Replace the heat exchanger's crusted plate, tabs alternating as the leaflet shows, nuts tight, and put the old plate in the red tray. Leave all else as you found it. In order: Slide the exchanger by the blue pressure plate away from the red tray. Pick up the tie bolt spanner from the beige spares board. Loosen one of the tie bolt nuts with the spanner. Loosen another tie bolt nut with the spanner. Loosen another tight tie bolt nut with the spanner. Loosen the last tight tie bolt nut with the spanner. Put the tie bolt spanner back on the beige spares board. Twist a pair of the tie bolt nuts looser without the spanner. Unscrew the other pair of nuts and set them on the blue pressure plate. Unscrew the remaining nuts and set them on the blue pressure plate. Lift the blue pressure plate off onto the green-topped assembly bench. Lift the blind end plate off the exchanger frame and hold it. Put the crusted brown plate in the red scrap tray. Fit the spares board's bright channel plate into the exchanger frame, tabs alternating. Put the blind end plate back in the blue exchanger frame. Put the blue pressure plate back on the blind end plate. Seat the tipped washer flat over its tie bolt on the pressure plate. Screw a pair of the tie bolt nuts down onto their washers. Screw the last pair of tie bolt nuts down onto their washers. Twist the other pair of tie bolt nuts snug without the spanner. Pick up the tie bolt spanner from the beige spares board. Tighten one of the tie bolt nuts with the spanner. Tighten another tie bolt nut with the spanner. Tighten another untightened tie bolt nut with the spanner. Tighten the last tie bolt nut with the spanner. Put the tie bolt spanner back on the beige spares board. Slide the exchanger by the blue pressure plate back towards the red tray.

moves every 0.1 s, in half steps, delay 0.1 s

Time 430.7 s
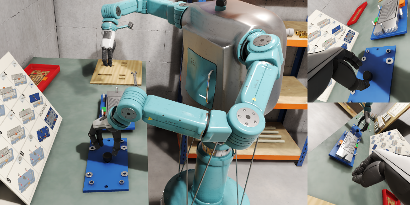C529 R460624557500600499485499401000t514539623i522548625m504550625e494577645 L473644435499600500583500444045t515483625i523423626m507423625e562604412

L500542500
L500532500
L500522500
L500512500
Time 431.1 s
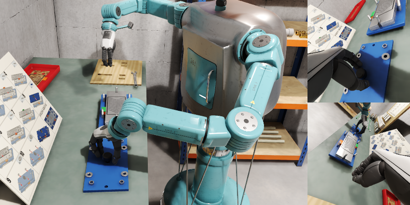C529 R460624557500600499485500401000t514539623i522548625m504550625e494577645 L473651435499600500583500444045t515483625i523423626m507423625e563607413

L500506500
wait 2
Lt500495500i500506500m500505500
hold
Li500506500m500505500
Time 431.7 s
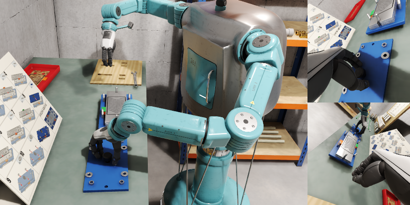C529 R460624557500600499485499401000t514539623i522548625m504550625e494577645 L473652435499600500583500444042t515482625i523425626m507426626e563607413

Lt500495500i500507500m500505500
Lt500495500i500506500m500505500
Lt500495500i500507500m500505500
Lt500494500i500507500m500506500
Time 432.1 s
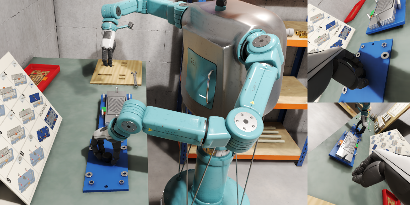C529 R460624557500600499485500401000t514539623i522548625m504550625e494577645 L473651435499600500583500444030t515478625i523433626m507432626e563607413

Lt500493500i500507500m500506500
Lt500493500i500502500m500506500
Lt500497499i500503499m500501499
Lt501482495i499510497m499507497
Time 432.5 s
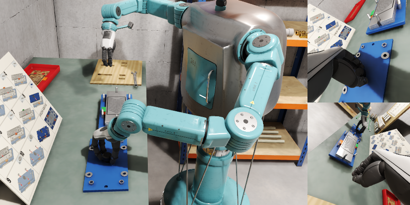C529 R460624557500600499485500401000t514539623i522548625m504550625e494577645 L473651435499600500583500444021t515473625i524438626m506437625e563607413

Lt503468488i497518494m499514493
Lt505458480i496523490m499519490
Lt505459481
Li496522491m499519491
hold
Lm497519490
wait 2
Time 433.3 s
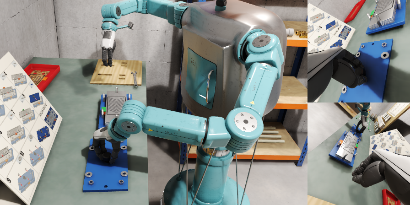C529 R460624557500600499485500401000t514539623i522548625m504550625e494577645 L473652435500600500583500444018t515471624i523439626m507438625e563607413

hold
hold
hold
hold
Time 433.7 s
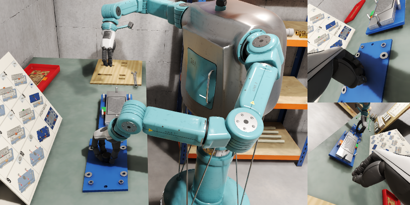C529 R460624557500600499485499401000t514539623i522548625m504550625e494577645 L473652435499600500583501443017t514471624i522439626m504439625e563607413

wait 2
Lt505467486i499519493m501515492
L500498500t504471489i499517494m501513494
L500494500
L500486500t504467487i497519493m500515493
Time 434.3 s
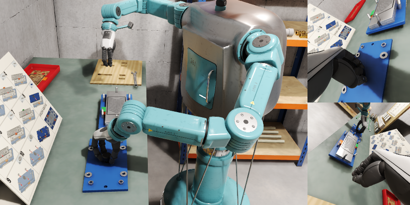C529 R460624557500600499485500401000t514539623i522548625m504550625e494578645 L473652435500600500583500444018t515471624i524439626m505438625e563607413

L500472500t504464484i496521492m500517491
L499456501t505460481i496523490m500519489
L499436501i496522491m500519490
L499426501
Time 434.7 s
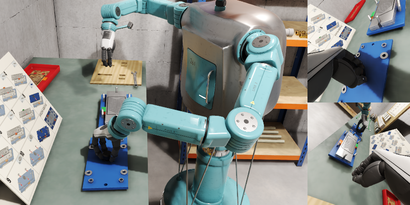C529 R459624557500600500485500401000t514539623i522548625m504550625e494578645 L474647435500600500583500444016t514471624i529442625m506438626e563605412

L499412501i491518492
L499416510
L500428530
L502448551
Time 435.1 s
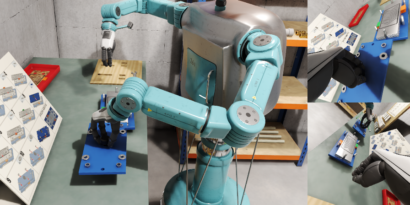C529 R459624557500600500485500401000t514539623i522548625m504550625e494577645 L474633437500600500583500444016t512470624i524441626m505437626e561600411

L499454562e485486505
L501460569e483488506
L501466578e478492509
L501470583e474496514
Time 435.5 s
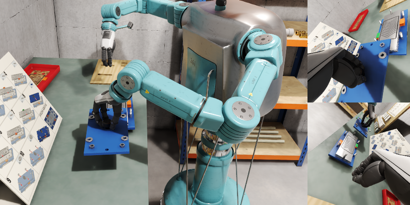C529 R459624557500600500485500401000t514539623i522548625m504550625e494577645 L473627451500600500583500444016t513470624i524440626m505437626e557599412

L500474588e469498518
L501476589e467498521
L500480591e461496524
L500482591501498501500e461498527
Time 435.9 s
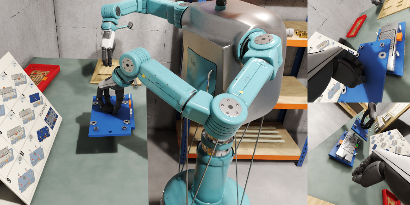C529 R459624557500600500485500401000t514539623i522548625m504550625e494577645 L473625469499600500583500444016t513470624i524440626m505437626e550599417

L500484591e460500531
L501486589e459502535
L501490586e459500538
L501494583e460502539
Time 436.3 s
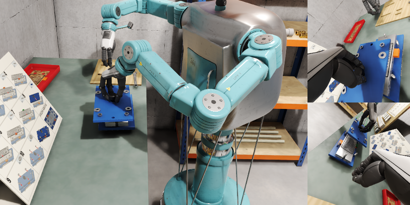C529 R459624557500600500485500401000t514539623i522548625m504550625e494577645 L473625487499600500583501444016t513470624i524440626m505437626e541600424

L501496578e464502541
L501498572e469502539
L501502564e473504538
L501502548e480504528
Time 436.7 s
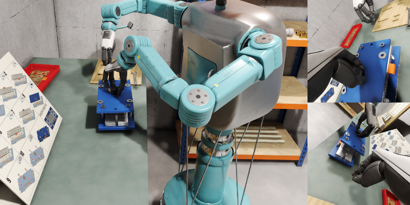C529 R459624557500600500485500401000t514539623i522548625m504550625e494577645 L473627502499600500583501444016t513470624i524440626m505437626e535601433

L502498524e489500512
Le497496500
L501486499
hold
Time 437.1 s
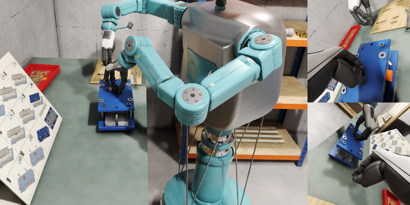C529 R459624557500600500485500401000t514539623i522548625m504550625e494577645 L473628505499600500583501444016t513470624i524440626m505437626e533602435

L500488500499500501500
hold
L504492501
L509502503499502504500
L509508503497504506500
